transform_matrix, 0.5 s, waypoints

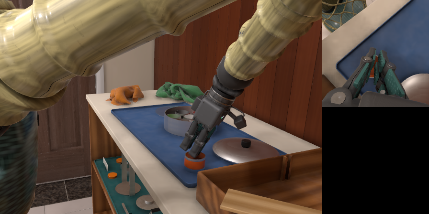R 548 -170 67, -19 38 -91, 91 42 -2, 8. Camera 67 -747 386, 53 80 -28, 84 -54 3
matrix: -0.377 0.906 -0.193 0.548 0.823 0.423 0.378 -0.170 0.424 -0.016 -0.906 0.067; gripper: 0.008

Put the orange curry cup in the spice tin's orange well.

matrix: -0.378 0.906 -0.191 0.548 0.823 0.423 0.379 -0.170 0.424 -0.014 -0.906 0.059; gripper: 0.009
